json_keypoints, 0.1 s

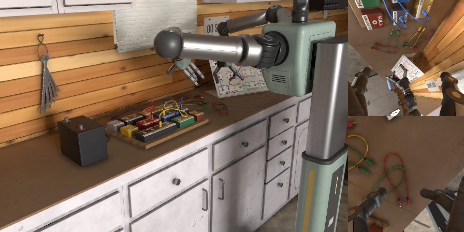R 617 -274 159, -4 -5 -100, -76 -65 7, 61, tips 0 -46 144, 23 100 131, 0 32 133, -23 100 131. L 574 116 290, 38 -67 -64, 89 9 44, 126, tips 0 76 145, 23 -102 129, 0 -74 147, -23 -102 129. Base. Camera -611 1358 658, 67 -66 -33, -70 -71 -2
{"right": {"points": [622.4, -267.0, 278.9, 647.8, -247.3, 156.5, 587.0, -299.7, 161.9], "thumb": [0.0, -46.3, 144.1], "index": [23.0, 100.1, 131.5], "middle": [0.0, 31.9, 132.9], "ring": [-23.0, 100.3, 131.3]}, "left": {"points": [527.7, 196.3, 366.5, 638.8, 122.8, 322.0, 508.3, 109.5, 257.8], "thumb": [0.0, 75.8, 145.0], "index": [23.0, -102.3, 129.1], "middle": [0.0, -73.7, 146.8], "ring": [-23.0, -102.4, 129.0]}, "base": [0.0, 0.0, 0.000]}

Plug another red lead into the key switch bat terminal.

{"right": {"points": [615.1, -254.1, 269.1, 633.2, -240.1, 147.0, 584.9, -281.8, 151.8], "thumb": [0.0, -37.3, 134.1], "index": [23.0, 102.7, 129.0], "middle": [0.0, 21.9, 130.9], "ring": [-23.0, 103.0, 128.7]}, "left": {"points": [527.9, 196.2, 366.4, 639.0, 122.5, 322.1, 508.5, 109.4, 257.6], "thumb": [0.0, 74.8, 145.0], "index": [23.0, -102.4, 129.0], "middle": [0.0, -73.6, 146.9], "ring": [-23.0, -102.1, 129.8]}, "base": [0.1, 0.1, 0.000]}
